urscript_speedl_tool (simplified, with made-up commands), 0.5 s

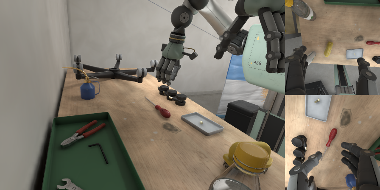R 122 169 677, -6 99 9, -64 3 -77, 50, tips 0 -37 145, 23 31 146, 0 31 147, -23 31 147. L 229 34 372, 0 100 0, -35 0 94, 126, tips 0 76 145, 23 -74 147, 0 -74 147, -23 -74 147. Camera 344, 3 35 94, 100 -7 0

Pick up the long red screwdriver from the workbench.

right: speedl(in_tool([0.016, 0.007, 0.103, 0.05, -0.05, 0.67]), a=5)
right: rq_move(160)
right: set_thumb([0.000, -0.012, 0.003])
right: set_index([0.000, 0.013, 0.002])
right: set_middle([0.000, 0.013, 0.002])
right: set_ring([0.000, 0.013, 0.002])
left: speedl(in_tool([0.000, -0.001, 0.000, 0.00, 0.00, 0.00]), a=5)
left: rq_move(0)
left: set_thumb([0.000, 0.000, 0.000])
left: set_index([0.000, 0.000, 0.000])
left: set_middle([0.000, 0.000, 0.000])
left: set_ring([0.000, 0.000, 0.000])
